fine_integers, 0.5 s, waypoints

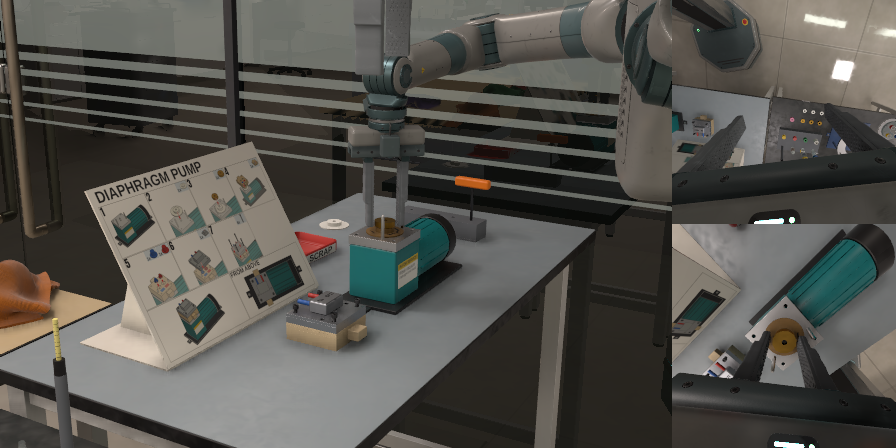R 509 -241 151, 0 1 -100, -93 -37 0, 44. L 377 460 533, 0 0 -100, 0 100 0, 128. Base. Camera 205 1347 640, 23 -93 -30, -97 -24 0
50877,-24149,15091,-25983,17559,42,4416,37713,46042,53258,15,-31396,24,12800,0,0,0

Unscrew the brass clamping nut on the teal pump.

50885,-24183,15061,-21293,23051,13,4416,37710,46048,53255,15,-31394,35,12800,-6,9,-1
